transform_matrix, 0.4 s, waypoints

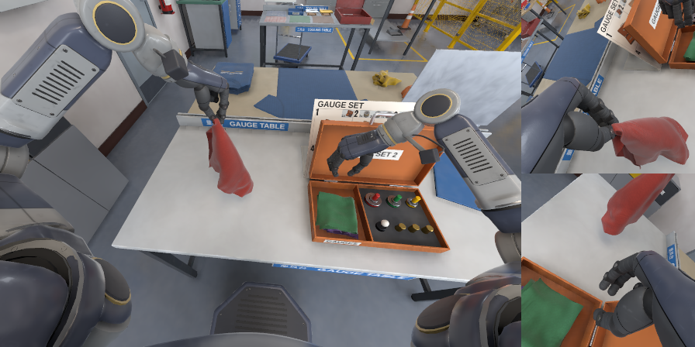R 459 -207 188, 0 0 -100, 4 100 0, 26, tips 15 26 124, 24 67 125, 6 67 125, -10 40 66, -21 39 60. L 475 144 338, 0 1 -100, -73 69 0, 0, tips 12 -42 124, 20 -52 126, 6 -47 124, -10 -43 56, -22 -42 51. Base. Head 5 52. Camera 109 6 606, 61 5 -79, 9 -100 0
right matrix: -0.999 0.039 0.004 0.459 0.039 0.999 0.003 -0.207 -0.004 0.003 -1.000 0.188; gripper: 0.026; thumb: 0.015 0.026 0.124; index: 0.024 0.067 0.125; middle: 0.006 0.067 0.125; ring: -0.010 0.040 0.066; little: -0.021 0.039 0.060
left matrix: -0.685 -0.728 0.004 0.475 -0.728 0.685 0.007 0.144 -0.008 0.002 -1.000 0.338; gripper: 0.000; thumb: 0.012 -0.042 0.124; index: 0.020 -0.052 0.126; middle: 0.006 -0.047 0.124; ring: -0.010 -0.043 0.056; little: -0.022 -0.042 0.051
base: 0.000 0.000 0.000
head: 0.088 0.908

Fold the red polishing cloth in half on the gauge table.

right index: 0.023 0.068 0.125; ring: -0.010 0.041 0.066; little: -0.022 0.040 0.059
left matrix: -0.686 -0.728 0.004 0.475 -0.728 0.686 0.007 0.144 -0.008 0.002 -1.000 0.338; thumb: 0.018 -0.067 0.112; index: 0.020 -0.036 0.119; middle: 0.005 -0.037 0.118; ring: -0.011 -0.043 0.056; little: -0.021 -0.042 0.050
